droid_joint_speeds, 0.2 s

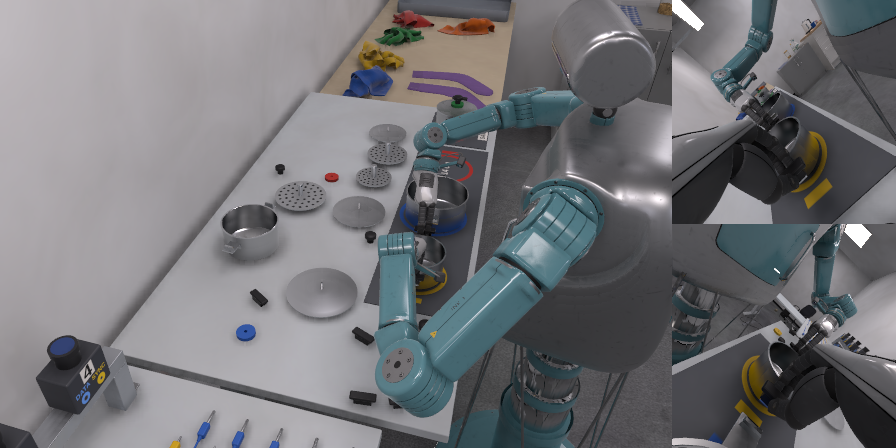R joints 63 43 -78 100 109 -60 -68, 375 -89 928, -5 17 -98, -33 93 18, 11, tips 16 34 123, 22 60 126, 7 60 125. L joints 32 51 -54 129 64 -52 -17, 325 84 928, 5 -17 -98, -23 96 -18, 11, tips 15 -35 123, 21 -61 125, 5 -61 125. Torso joints 361. Base. Camera -31 1001 1796, 42 -68 -60, -86 -52 0

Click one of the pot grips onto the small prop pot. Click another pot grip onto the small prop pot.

[0.04, 0.03, 0.02, 0.06, 0.01, -0.03, 0.06, 1.00, 0.000, 0.000, 0.000, 0.000, 0.000, 0.000, 0.000, 0.000, 0.000, 0.01, 0.00, 0.01, 0.02, 0.00, -0.01, 0.02, 1.00, 0.000, 0.000, 0.000, 0.000, 0.000, 0.000, 0.000, 0.000, 0.000, 0.000, 0.000, 0.000, 0.00]
